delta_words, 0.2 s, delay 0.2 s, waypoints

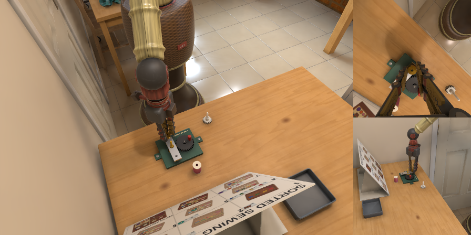R -93 655 431, 1 100 0, 39 0 92, 24. Camera 714, -7 79 60, 100 9 0

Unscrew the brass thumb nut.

R right 1 down 2 near 1 ccw 50 close 10
